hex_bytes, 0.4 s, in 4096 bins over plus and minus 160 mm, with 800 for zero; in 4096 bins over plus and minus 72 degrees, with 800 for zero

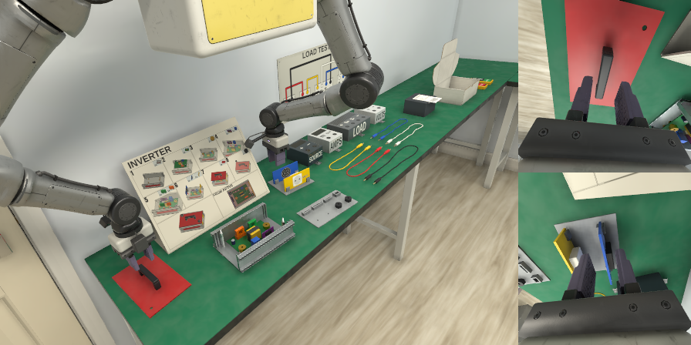R 6 594 1067, 0 100 0, -56 0 83, 31. L -375 614 629, 1 100 0, 68 0 73, 34. Base. Camera 694, -5 52 86, 100 10 0

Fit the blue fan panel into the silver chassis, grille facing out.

801801825800800800AC7800800800800800800A46800800800
